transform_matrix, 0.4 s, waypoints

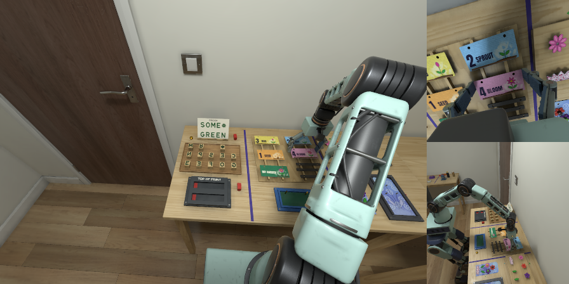R 571 -248 26, 0 0 -100, 5 -100 0, 119. Base. Camera -1 140 681, 67 5 -74, 7 -100 0
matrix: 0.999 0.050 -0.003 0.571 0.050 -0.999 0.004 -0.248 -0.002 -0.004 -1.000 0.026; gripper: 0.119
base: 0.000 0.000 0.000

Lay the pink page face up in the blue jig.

matrix: 0.999 0.051 -0.002 0.530 0.051 -0.999 0.004 -0.231 -0.002 -0.004 -1.000 0.056; gripper: 0.114
